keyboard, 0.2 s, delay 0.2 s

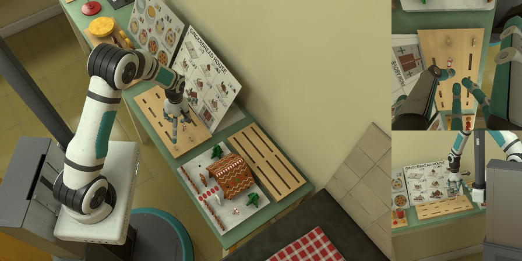R -149 1236 779, -4 100 -1, -92 -3 39, 21, tips 0 -19 146, 112 -37 130, 11 15 147, -11 15 147, -113 -36 129. Base. Camera 1370, -5 86 50, 100 6 0

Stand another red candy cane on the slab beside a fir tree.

> d6 r2 w2 i2 q11 x1
